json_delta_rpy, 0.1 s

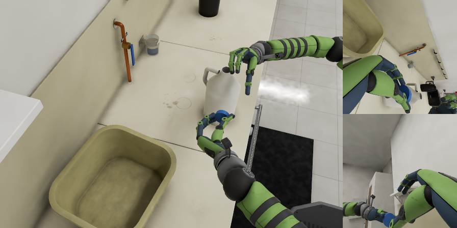R 659 -67 343, 0 98 -18, 50 15 85, 91, tips 15 -12 145, 23 93 144, 6 94 144. L 691 77 310, -8 -99 -10, -90 3 44, 40, tips 15 -10 146, 24 -64 144, 6 -67 144. Camera 652 683 1039, 19 -61 -77, -95 -31 0

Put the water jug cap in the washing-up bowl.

{"right": {"position": {"x": 0.0, "y": -2.6, "z": 0.6}}, "left": {"position": {"x": 8.1, "y": 5.9, "z": -3.3}, "rotation": {"roll": 3.7, "pitch": -0.9, "yaw": -1.0}, "grip": 0.22}}
